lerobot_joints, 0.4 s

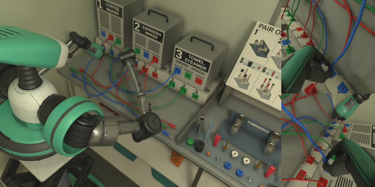R joints 61 25 -52 101 42 -68 -44, 586 -4 162, 72 -17 -68, 10 98 -14, 1, tips 15 36 124, 16 60 125, 7 45 62, -10 43 56, -22 42 51. L joints 29 27 -8 101 39 -78 -91, 597 273 78, 69 36 -63, -13 92 37, 2, tips 12 -34 125, 17 -57 127, 6 -45 63, -10 -43 56, -22 -42 51. Torso joints 291. Base. Camera -240 -652 983, 57 41 -71, 62 -79 4
{"right_j1.pos": 60.6, "right_j2.pos": 24.6, "right_j3.pos": -51.8, "right_j4.pos": 101.4, "right_j5.pos": 41.5, "right_j6.pos": -67.7, "right_j7.pos": -44.5, "right_grip.pos": 2, "right_thumb_x.pos": 14.8, "right_thumb_y.pos": 36.1, "right_thumb_z.pos": 124.2, "right_index_x.pos": 15.8, "right_index_y.pos": 59.7, "right_index_z.pos": 125.4, "right_middle_x.pos": 6.7, "right_middle_y.pos": 45.5, "right_middle_z.pos": 62.0, "right_ring_x.pos": -10.1, "right_ring_y.pos": 43.1, "right_ring_z.pos": 55.8, "right_little_x.pos": -22.0, "right_little_y.pos": 41.6, "right_little_z.pos": 51.2, "left_j1.pos": 29.4, "left_j2.pos": 27.3, "left_j3.pos": -7.8, "left_j4.pos": 100.8, "left_j5.pos": 39.5, "left_j6.pos": -77.8, "left_j7.pos": -91.1, "left_grip.pos": 2, "left_thumb_x.pos": 11.6, "left_thumb_y.pos": -34.5, "left_thumb_z.pos": 124.9, "left_index_x.pos": 16.9, "left_index_y.pos": -57.3, "left_index_z.pos": 126.9, "left_middle_x.pos": 6.2, "left_middle_y.pos": -45.1, "left_middle_z.pos": 62.5, "left_ring_x.pos": -10.0, "left_ring_y.pos": -43.4, "left_ring_z.pos": 55.6, "left_little_x.pos": -21.8, "left_little_y.pos": -41.7, "left_little_z.pos": 51.0, "t1.pos": 290.6, "forward.pos": 0.0, "left.pos": 0.0, "turn_left.pos": 0.0}

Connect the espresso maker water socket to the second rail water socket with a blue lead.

{"right_j1.pos": 63.5, "right_j2.pos": 20.3, "right_j3.pos": -52.1, "right_j4.pos": 87.9, "right_j5.pos": 47.5, "right_j6.pos": -61.2, "right_j7.pos": -55.6, "right_grip.pos": 0, "right_thumb_x.pos": 16.8, "right_thumb_y.pos": 59.4, "right_thumb_z.pos": 115.0, "right_index_x.pos": 20.1, "right_index_y.pos": 36.8, "right_index_z.pos": 115.5, "right_middle_x.pos": 6.7, "right_middle_y.pos": 45.5, "right_middle_z.pos": 62.0, "right_ring_x.pos": -10.3, "right_ring_y.pos": 42.8, "right_ring_z.pos": 55.2, "right_little_x.pos": -21.3, "right_little_y.pos": 40.8, "right_little_z.pos": 51.7, "left_j1.pos": 34.1, "left_j2.pos": 26.5, "left_j3.pos": -10.3, "left_j4.pos": 88.2, "left_j5.pos": 45.1, "left_j6.pos": -73.2, "left_j7.pos": -103.1, "left_grip.pos": 0, "left_thumb_x.pos": 15.7, "left_thumb_y.pos": -49.5, "left_thumb_z.pos": 119.9, "left_index_x.pos": 18.5, "left_index_y.pos": -41.3, "left_index_z.pos": 120.8, "left_middle_x.pos": 6.2, "left_middle_y.pos": -44.6, "left_middle_z.pos": 62.9, "left_ring_x.pos": -10.1, "left_ring_y.pos": -43.7, "left_ring_z.pos": 55.4, "left_little_x.pos": -21.5, "left_little_y.pos": -41.6, "left_little_z.pos": 51.0, "t1.pos": 290.6, "forward.pos": 0.0, "left.pos": 0.2, "turn_left.pos": 0.0}
